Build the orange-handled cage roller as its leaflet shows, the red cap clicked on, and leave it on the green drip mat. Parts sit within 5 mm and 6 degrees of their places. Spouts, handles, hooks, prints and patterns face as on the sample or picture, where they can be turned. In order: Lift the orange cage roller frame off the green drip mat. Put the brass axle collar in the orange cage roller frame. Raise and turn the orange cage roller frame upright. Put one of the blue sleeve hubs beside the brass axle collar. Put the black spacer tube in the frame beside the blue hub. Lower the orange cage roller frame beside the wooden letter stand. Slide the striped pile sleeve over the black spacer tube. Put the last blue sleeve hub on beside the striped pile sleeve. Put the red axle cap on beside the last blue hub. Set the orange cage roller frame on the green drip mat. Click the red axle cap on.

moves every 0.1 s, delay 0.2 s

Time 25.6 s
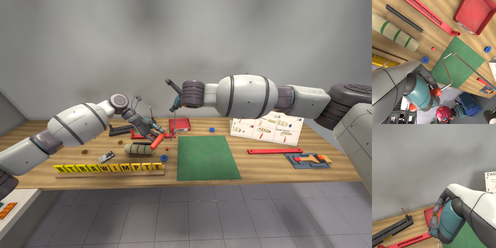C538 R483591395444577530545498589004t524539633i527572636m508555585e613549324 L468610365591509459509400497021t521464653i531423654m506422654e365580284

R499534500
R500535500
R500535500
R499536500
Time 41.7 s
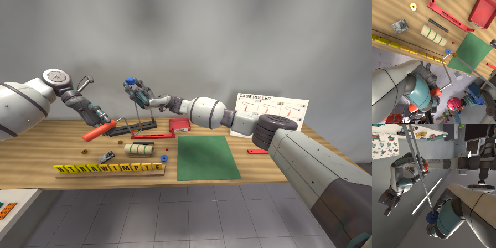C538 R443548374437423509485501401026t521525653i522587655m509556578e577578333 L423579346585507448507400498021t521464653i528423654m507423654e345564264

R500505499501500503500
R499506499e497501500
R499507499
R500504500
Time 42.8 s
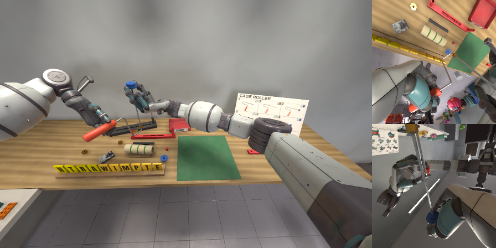C538 R443551373440420508484501401026t521525653i522587655m509556578e575581332 L423579346585507448507400498021t521464653i528423654m507423654e345564264

R499522499
R498530499
R498536500e492514496
R499537500e491513496
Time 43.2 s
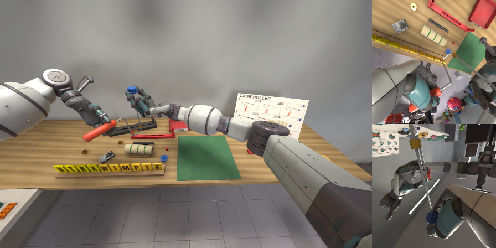C538 R442560373440420508485501401026t521525653i522587655m509556578e573585331 L423579346585507448507400498021t521464653i528423654m507423654e345564264

R498537499e490515495
R498537499e488516495
R498538500
R498537500
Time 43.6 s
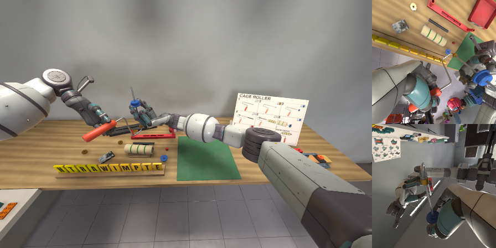C538 R442577373440420508484501401026t521525653i522587655m509556578e568592329 L423579346585507448507400498021t521464653i528423654m507423654e345564264

R498537499 Lt504469489i501521492m500511496
R498536499
R498532499e486510496
R498526499e488506497
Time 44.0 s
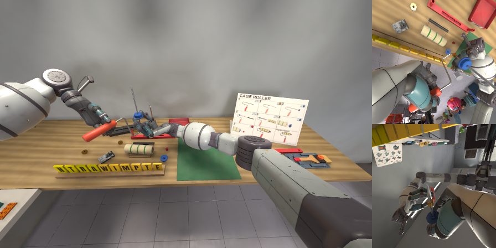C538 R441593373440420508484501401026t521525653i522587655m509556578e562599326 L423579346585507448507400498021t522464653i530423654m506423654e345564264

R498516500e492505497
R499509500e496504498
Re499501499
hold
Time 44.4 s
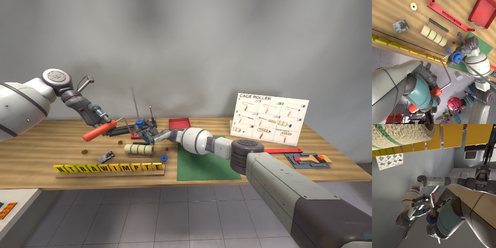C538 R440601373440420508484501401026t521525653i522587655m509556578e558602325 L423579346585507448507400498021t522464653i530423654m506423654e346564264

hold
hold
R500501500t501505500i501494499
Rt500502500i500498500
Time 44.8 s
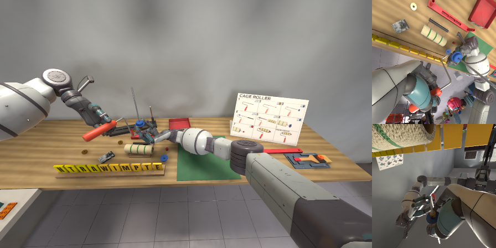C538 R440601373440420509484501401026t521525653i522587655m509556578e558602325 L423579346585507448507400498021t522464653i530423654m506423654e345564264

Rt500500499i500501500
R500500499t500500499
R501500499t500499500i500501500
R504500499i500501500
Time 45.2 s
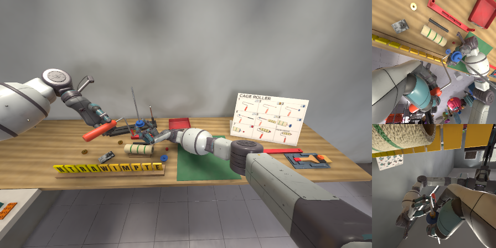C538 R440601373440420508484501401028t521523653i522588655m509556578e558602325 L423579346585507448507400498021t522464653i530423654m506423654e345564264

R513498498t500497500i500503500
R523496497t500494500i499508500m500499504
R532494496t500493500i499509500m500498509
R536494495501500500500t500497500m500498509
